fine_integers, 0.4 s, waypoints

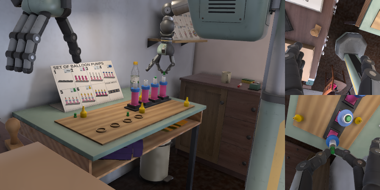R 449 -537 172, 0 0 -100, 95 32 0, 7, tips 0 -13 145, 23 92 138, 0 12 146, -23 91 137. L 333 353 323, 0 0 -100, 0 -100 0, 126, tips 0 76 145, 23 -74 147, 0 -74 147, -23 -74 147. Base. Camera -74 724 398, 44 -86 -26, -88 -47 5
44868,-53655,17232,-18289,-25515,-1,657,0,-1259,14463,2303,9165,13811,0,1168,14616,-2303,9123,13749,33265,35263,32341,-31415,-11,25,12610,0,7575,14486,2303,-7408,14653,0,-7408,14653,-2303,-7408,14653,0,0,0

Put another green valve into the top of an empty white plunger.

44988,-53624,16488,-18394,-25494,-244,0,0,-1017,14383,2303,9688,13374,0,751,14459,-2303,9121,13749,33317,35265,32327,-31421,-12,37,12610,0,7574,14486,2303,-7409,14653,0,-7409,14653,-2303,-7408,14653,-4,-1,4
